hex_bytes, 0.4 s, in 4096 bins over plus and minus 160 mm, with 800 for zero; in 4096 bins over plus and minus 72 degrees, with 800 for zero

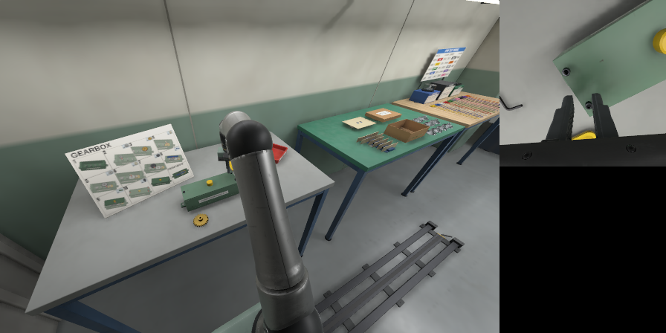R -86 539 651, 0 100 0, -100 0 -2, 21. Base. Camera 650, 0 62 78, 100 0 0

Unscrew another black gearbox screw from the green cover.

77B845814803804D70CF5800800800
